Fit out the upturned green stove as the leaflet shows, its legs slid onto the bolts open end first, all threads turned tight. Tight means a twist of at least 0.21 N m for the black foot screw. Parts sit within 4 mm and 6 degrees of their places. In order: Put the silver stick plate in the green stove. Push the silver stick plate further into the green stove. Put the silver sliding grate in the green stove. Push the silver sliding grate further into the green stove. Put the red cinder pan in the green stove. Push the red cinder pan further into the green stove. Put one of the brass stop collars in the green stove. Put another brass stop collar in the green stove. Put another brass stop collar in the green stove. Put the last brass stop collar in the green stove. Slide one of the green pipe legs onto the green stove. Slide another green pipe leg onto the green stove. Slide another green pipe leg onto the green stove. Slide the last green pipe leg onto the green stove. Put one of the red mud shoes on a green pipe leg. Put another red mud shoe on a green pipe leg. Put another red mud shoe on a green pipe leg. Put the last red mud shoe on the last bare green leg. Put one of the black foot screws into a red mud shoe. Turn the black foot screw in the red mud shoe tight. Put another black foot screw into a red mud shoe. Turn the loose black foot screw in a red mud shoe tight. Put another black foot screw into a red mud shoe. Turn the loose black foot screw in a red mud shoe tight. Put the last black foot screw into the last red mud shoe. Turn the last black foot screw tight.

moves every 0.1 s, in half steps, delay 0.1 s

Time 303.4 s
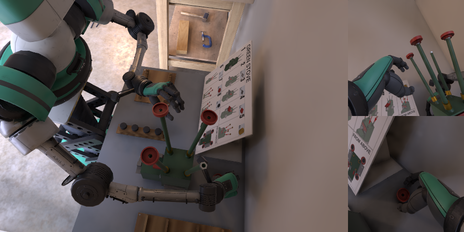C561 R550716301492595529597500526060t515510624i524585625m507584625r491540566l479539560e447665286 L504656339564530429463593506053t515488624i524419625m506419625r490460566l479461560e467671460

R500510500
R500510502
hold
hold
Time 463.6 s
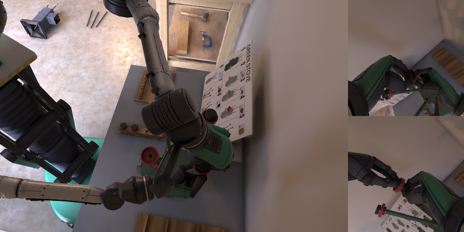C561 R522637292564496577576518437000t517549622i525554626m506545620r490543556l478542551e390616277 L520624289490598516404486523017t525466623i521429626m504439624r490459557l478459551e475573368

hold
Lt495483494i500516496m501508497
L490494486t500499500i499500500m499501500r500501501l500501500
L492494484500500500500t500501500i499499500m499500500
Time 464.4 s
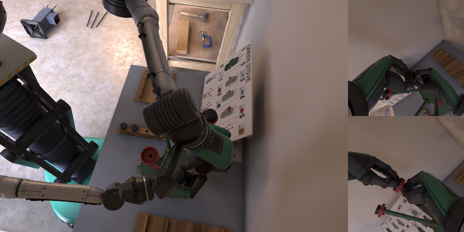C561 R522637292564495577576518438000t517549622i525555626m506545620r490543556l478542551e390615277 L521624288489598515403486521024t525470623i521426626m504435624r490459557l478459551e475573367

Lt491509501i502500500m501493501r500501506l501501505
Lt491507501i502503500m502495501
Lt494502501i502504500m501498501r500500503l500501503
L494496492m501500500r500500502l500500502
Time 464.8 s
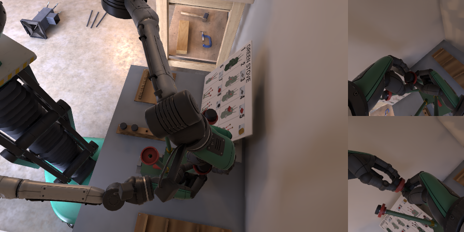C561 R522637292564495577576518438000t517549622i525555626m506545620r490543556l478542551e390615277 L521624288489598516403485521035t516478624i523427626m506429625r490460563l479460556e475573366

Lr500500502
Li500501500l500500502
Lr500500502
Ll500500502
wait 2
R481510461t501518491i497488495m499495497e487502480 L492492492500498498500
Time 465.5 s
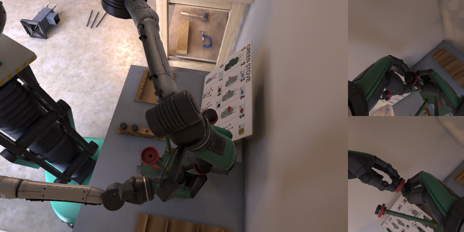C561 R522637292564495577576518438000t517549622i525555626m506545620r490543556l478542551e390615277 L521624288489598516403485521033t515477625i524429626m506429625r490460566l478460559e475573366

R481510463t500501500i500499500m500499500e489502478 L492488494500496498500l501501501
R483510464t500499500i500501500m500501500e490502484 L494486494
R485510466t500499499i499501499m500501499e492502488 L496488492
R487508472t499501499i499501499m500500498e494502488 L496486492
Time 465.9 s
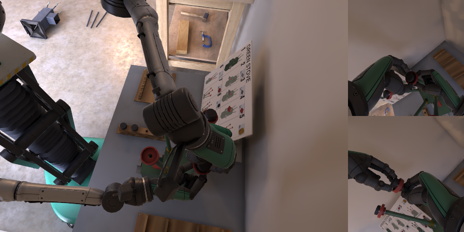C561 R521637291565495576575519437000t518542624i525557626m507552624r490543556l478542551e390615275 L521621287489598515403486519033t515477625i524429626m506429625r490460566l479461560e475572366

R491506480t499502498i499502499m500497496e496502490 L498486492
R495506482t499494499i500507499m500505497r500499504l500499503e498500492 L500488494
R496506484t498484500i499513499m500514498e500500492 L500490496
R498504488t497479500i499512500m500518499r500498507l501498506e500498492 L498492496
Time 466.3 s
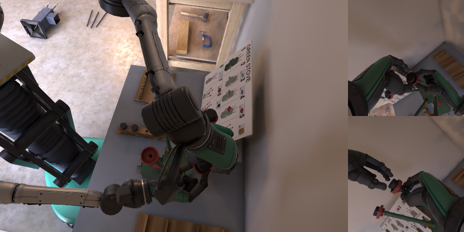C561 R520639289566495575574519436019t516531623i524567625m507563623r490542559l478541553e390614275 L521619286489598515403486519033t515477625i524429626m506429625r490460566l479461560e475571365

R500500498t497480500m499515501r500500504l500499503 L498494496
Rt499493500m499506502r500501503l500500503
Rt500501501m499500502r500500502l500500502
Rt501505501m500497501
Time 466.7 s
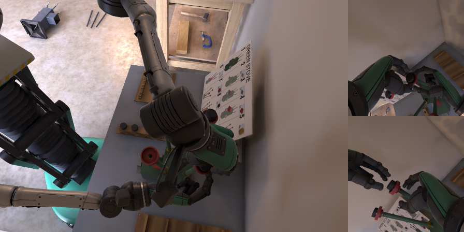C561 R521638289566495575574519436038t514519624i523572625m506573625r490542563l478540557e390614274 L521618286489598515403486519033t515477625i524429626m506429625r490460566l479461560e475570365

hold
Rm500499500r500499501l501500501
hold
Rr500499501 L500500502
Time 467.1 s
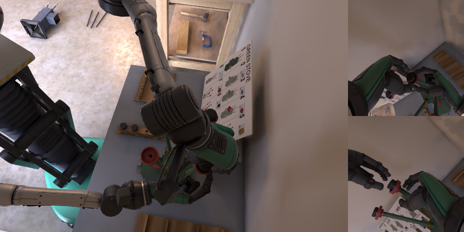C561 R521638289566495575575519436034t515522624i523572625m506571625r490541565l479540559e391614274 L521618286489598515403486519033t515477625i524429626m506429625r490460566l479461560e475570365

Rr500500501l500499501 L504500506
Rr500500501 L506500508
hold
hold
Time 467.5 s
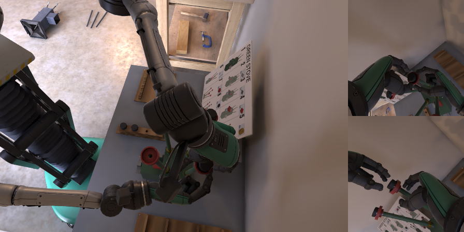C561 R521638289566496575575519436034t515522624i523572625m506571625r490540566l479539559e391614274 L522619288489598515403486519033t515477625i524429626m506429625r490460566l479461560e475570366

hold
R502498502 L500500500502490498500
R506494506 L500502500502480496500
R506494508 L500502500504474496500
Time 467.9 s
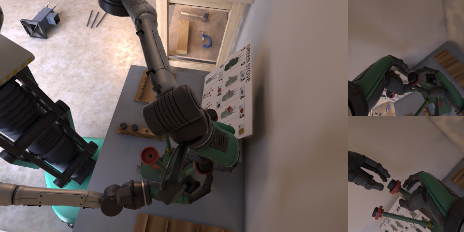C561 R522638290566495575575519436034t515522624i523572625m506571625r490540566l479539560e391614275 L522619287489598515401488509033t515477625i524429626m506429625r490460566l479461560e475570364

R506496506 L502502502504468496500
R504496502502500500500e506494496 L500500500504466496500
L500500500506466494500
L500502500506468494500
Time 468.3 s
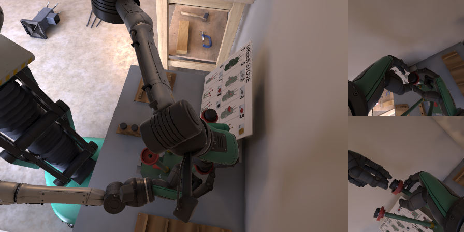C561 R522637290566495575575520436034t515522624i523572625m506571625r490540566l479539560e392613274 L522619288489598516401491487033t515477625i524429626m506429625r490460566l479461560e472570357

L500502500506468496500
L502502500504466496500
L502502500504466494500
L500502500506468494500
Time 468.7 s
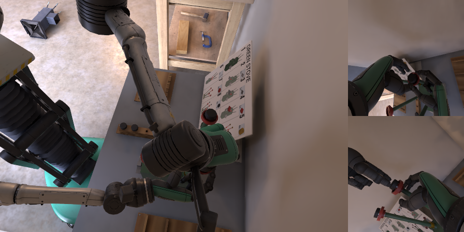C561 R522637290566495575575519436034t515522624i523572625m506571625r490540566l479539560e392613274 L523619288489598515408495462033t515477625i524429626m506429625r490460566l479461560e467569348

L500504500506470496500
L500508502504476496500
L498514504502484496500
R500500502 L498516504
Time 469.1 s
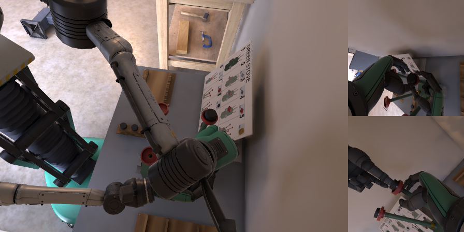C561 R522637290566495575575520436034t515522624i523572625m506571625r490540566l479539560e392613274 L523621288489598516416499446033t515477625i524429626m506429625r490460566l479461560e460568338

L498514504
L498508502
hold
hold
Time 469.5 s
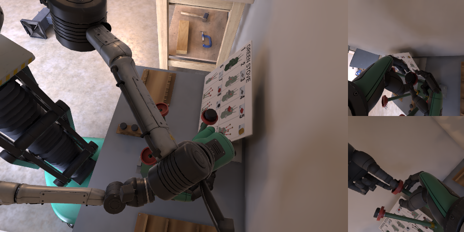C561 R522637291566495575575519436034t515522624i523572625m506571625r490540566l479539560e392613275 L523623288489598516416499445033t515477625i524429626m506429625r490460566l479461560e460570339

hold
Rt500505500i500496500m500496500
hold
Rt500505500i500496500m500496500
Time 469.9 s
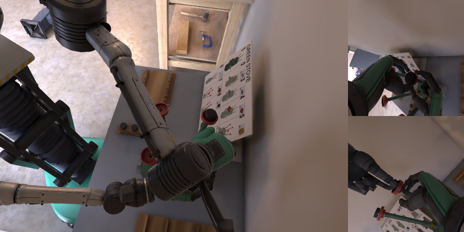C561 R522637291566495575575520436027t515526624i523568625m506568625r490540566l479539560e392613275 L523623288489598516416499446033t515477625i524429626m506429625r490460566l479461560e460570339

Rt500505500i500496500m500496500
Rt500504500i500496500m500496500
Rt500504500i500496500m500496500
Rt500504500i500496500m500496500
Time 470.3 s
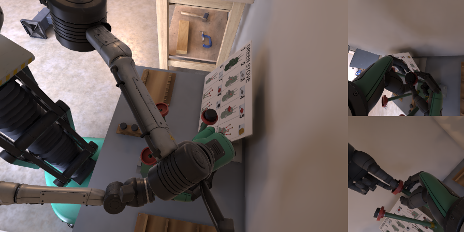C561 R522637291566495575575520436018t515531625i523564625m506564625r490540566l479539560e392613275 L523623288489598516416499446033t515477625i524429626m506429625r490460566l479461560e460570339

Rt500504500i500496500m500496500
Rt500505500i500496500m500495500
Rt500505500i500495500m500495500
Rt500505500i500495500m500495500
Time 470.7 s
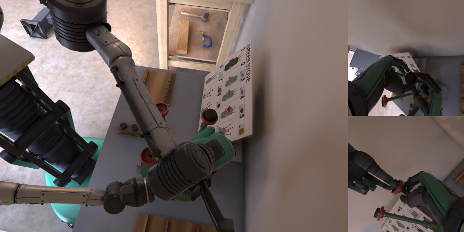C561 R522637291566495575575519436008t515536625i523559625m506558625r490540566l479539560e392613275 L523623288489598516416499446033t515477625i524429626m506429625r490460566l479461560e460570339

Rt500505500i500495500m500495500
Rt499505500i500495500m500495500
Rt499503500i500495500m500495500
Rt500509497i500497499m500497499
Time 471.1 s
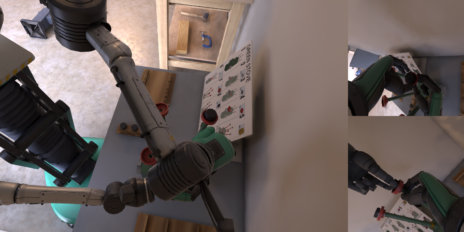C561 R522637291566495575575520436000t515539625i524554626m506551625r490540566l479539560e392613275 L523623288489598516416499446033t515477625i524429626m506429625r490460566l479461560e460570339

Rt503525488i497489494m499491494r500500498l500501498 L500500500
Rt506538477i496482490m498485489r500500497l501500497
Rt506540475i496481490m498484489l501501497
Rr500500497l501501497
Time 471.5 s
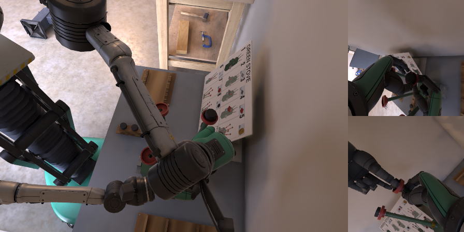C561 R522637292565495575575519437000t515545623i519553624m506548622r490540563l479539557e392613275 L523623289489598516416499445033t515478625i524429626m506429625r490460566l479461560e460570339

R498502492r500500497 L498500496t500495500i500506500m500505500
R494502488500500500500l500500498 L496500492500504502500
R492502486r500500497l500500498 L498500492500510502500t500498500i500506500m500505500
R490502484l500500498 L500500496498516502500t500501500i500505500m500505500
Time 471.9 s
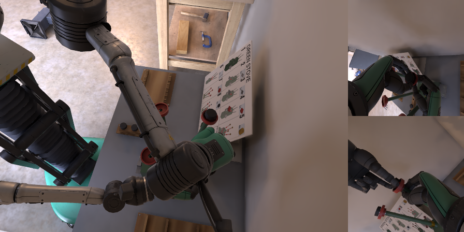C561 R522637292565495576575519437000t516546623i522553624m506548622r490540560l479540554e392614274 L522623288488598516414498449025t514475625i524434626m506434625r490460566l479461560e461570339

R489502482r500501497l500501498 L500500498496532504500t501491498i499504499m500503499l500500499
Rl500501498 L500498498492558508500t503473492i498512496m500510496r500499498l500500498e558508586
Ri497480490r500501498 L500496500492568512500t505458482i497518492m499515492r500500497l501500497
Rl500501499 L500496502494546508500t505455479i497520492m499516492
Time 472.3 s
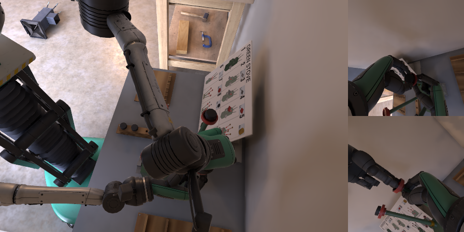C561 R522637292565495576575519437000t516546623i522553624m506548622r490541557l479541552e391614274 L522624288488598517402491483021t516474624i523437625m506439624r490460564l479461558e471572355

Rr499501499 Lt504455478i497522491m499516492r500500497l501500497
Rt506536476 Lt503456479r500500497
Rr499501499 Lt502458480i498522491m500515493l500500497
R491502482r500502499 L496498496t501461482i499520492m500513493r500500497
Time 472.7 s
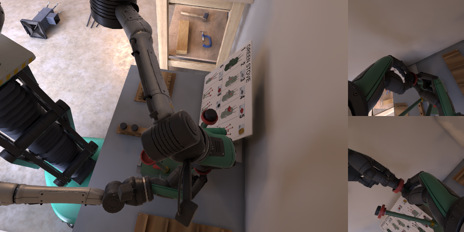C561 R522637292565495576575519437000t517546623i524553624m506548622r490542556l478542551e391614274 L522624288488598516401490491020t517473624i522437625m505439624r491460561l479461555e472572358

Rt506536477 Ll500500498
Lr499499497l500499498
Lt501461483
L496498496
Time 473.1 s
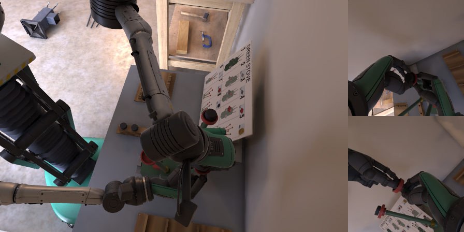C561 R522637292565495576575519437000t517546623i524553624m506547622r490543556l478542551e391614274 L522624288489598516401490490019t516473624i526437625m505439624r490460558l479460552e472572358

Lm501514493r500499499l500499499
hold
Rt506535476m498488492
Lr500499499l500499499
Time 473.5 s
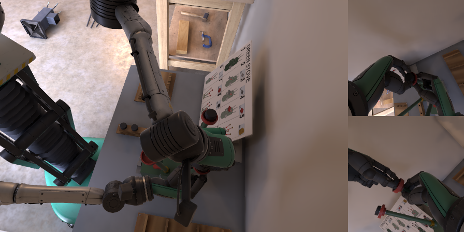C561 R522637292565495576575519437000t517546622i524553624m506547622r490543556l478542551e391614274 L522624288489598516401490490019t515473624i526437625m506438624r490459557l478459552e472572358

Rt506534476i495481490
R489502478i495480489 L498498496500498500500t500478493i497511497m499509497
R487504474t506534477 L502498498500494500500t500498500i500501500m500501500r500501501l500501501
R485506470t504534478i496482491 L502498498502482498500t500501500i500499500m500499500
R481506467i496481491 L498498496506462494500t500500499i500498500m501497500
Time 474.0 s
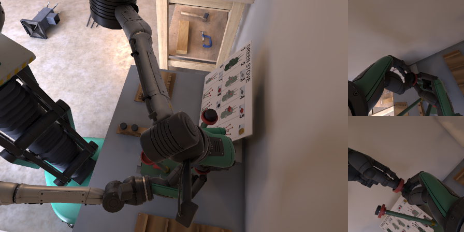C561 R521637292564494576576519437000t517547622i522554624m507547622r490543556l478542551e391614274 L522624288488598516402491484023t516476625i526437625m506438624r490459557l478459552e471572355

R481508467t504535478 L494498494508450490500t499500499i500497500m500496500
R481508467 L492500494508450490500t500500499i500497500m500496500
L492500492508454492500t500501500i499495500m500495501r500500502l501500502
Ri496479490m498487491 L492498492506470494500t501499500r500500504l501502503
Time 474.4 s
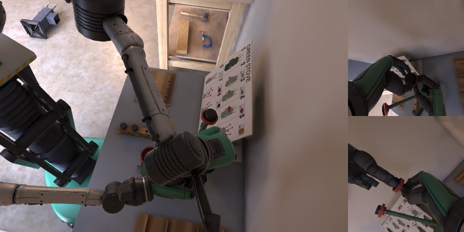C561 R521637292564494577576519438000t517547622i523555625m507548622r490543556l478542551e390614273 L523624288488598516412497453029t514479624i526434625m506434624r490459557l478460552e461570340

L490498494i498497500l501501505
Lt501498500m500499500r500500505l500501503
Rm499486491 Lm500499500r500500504l500501502
Lr500500504l500500502
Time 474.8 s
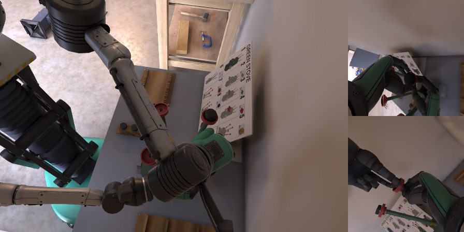C561 R521637292564494577576519438000t516547622i522555625m505548622r490543556l478542551e390614273 L522624288488598516416499445032t515478624i524430625m506431625r490460563l478461557e459570337

Lt500498500
L492496492
L490496490t499497500l501500502
L490496488
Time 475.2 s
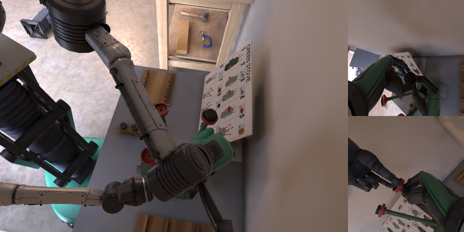C561 R521637292564494577576519438000t516547622i522555625m505548622r490543556l478542551e390614273 L522624288488598516416499445031t515477624i524430625m506430625r490459566l479461559e459570337

hold
Lt500501500
L492496492t500501500
hold
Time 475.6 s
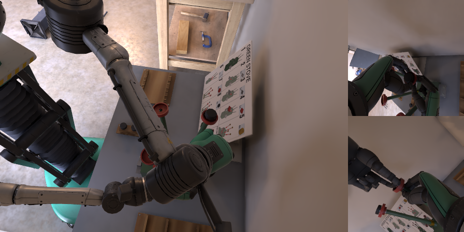C561 R521637292564494577576519438000t516547622i522555625m505548622r490543556l478542551e390614273 L522624287489598516416499445031t515476624i524430625m506430625r490459566l479461560e458569336

Lt500495500i500505500
L490496492t500489500i500510500m499500500
L488496490t501492498i499503499m500504499l500500499
L488498490500502500500t502480493i498509497m500511497r500500498l500500498
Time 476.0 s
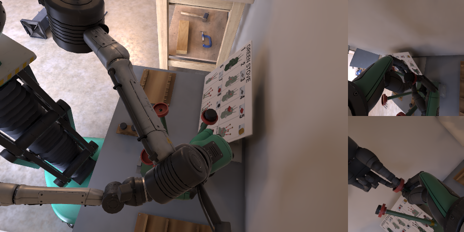C561 R521637292564494577576519438000t516547622i522555625m505548622r490543556l478542551e390614273 L521624287489598516416499445025t515472625i525432626m506430625r490459566l479461560e458569337

L488498490500506502500t504467484i497518493m500518493r500500497l500500497
L490496492500510502500t505463481i497523492m499518492l501500497
L490496490498520502500t504467485m499517493r500500497
L492496492494542506500t503470487i496523493m499515494r500500497l501499497
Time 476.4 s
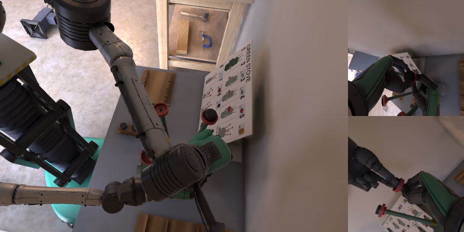C561 R521637292564494577576519438000t516547622i522555625m505548622r490543556l478542551e390614273 L521624287489598517412498453020t516468623i525430626m506434624r490460563l479461556e462571342

L492494494492560510500t503467484i495525492m500517493e559506588
L492494494490566512500t503463481i495526491m500518492r500500497l500500498
L494494494490568512500i496527490l500500498
L494494492490568512500t499463481r499499497
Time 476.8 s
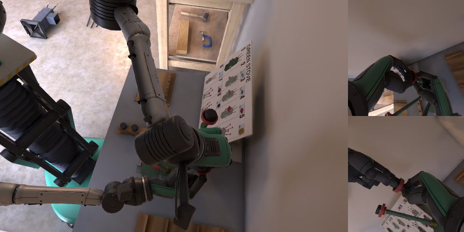C561 R521637292564494577576519438000t516547622i522555625m505548622r490543556l478542551e390614273 L520624288489598516401488504019t522468623i522429626m505436624r491460559l479461553e473573360

L494494492492558510500l500499498
L492494490496532506500t495463481m500515493
hold
Lt493464481r500499499l500499499
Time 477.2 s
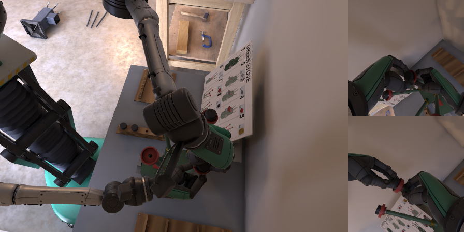C561 R521637292564494576576519438000t516547622i522554625m505548622r490543556l478542551e390614273 L521624288489598516404485524019t523467623i521429626m505437624r490459557l479460552e475574368

hold
L492494490t496478491i501518495m501509496
L494494490t499496499i500503499m500502499r500501500l500501501
Lt500501500i500499500m500499500r500501501
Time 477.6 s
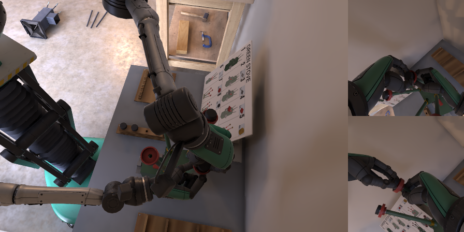C561 R521637292564494576576519438000t516547622i522554625m505548622r490543556l478542551e390614273 L521624288489598516404485524019t523468623i522429626m505437624r490458557l478459551e475574368

L496494488t499501500i499498500m500498500
L498496488t499502500i499497500m500498500
L500498490t500502500i499497500m500498500
Lt500503500i499497500m500496500
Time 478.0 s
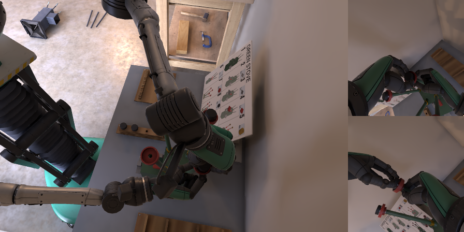C561 R521637292564494576576519438000t516547622i522554625m505548622r490543556l478542551e390614273 L521624288488598516404485525027t523472624i521426626m504434624r490459557l478460552e475573367

Lt500502499i500499500m500497500
Li500502500m500499500
hold
Lt500499500
hold
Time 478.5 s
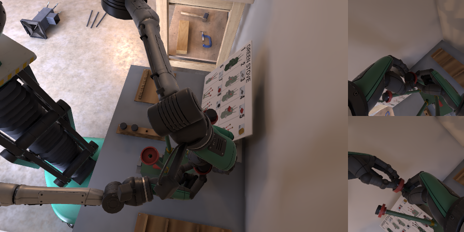C561 R521637292564494577576519438000t516547622i522554625m505548622r490543556l478542551e390614273 L522624288488598516404485524029t522474623i520427626m504432624r490459557l478460552e475573367

hold
R481510465e486508494 L494496492508454492500t493503501i503503499m502499501r500501509l501501508
R481510463e486508496 L494496492512412486500t493498500i503505499m502501500r500501508l501501507
L490496490512418486500t495490498i502508498m501504499r500500503l501500503
R479510461 L490498490510438488500t497501500i501501500m500499500r500500502l500500502
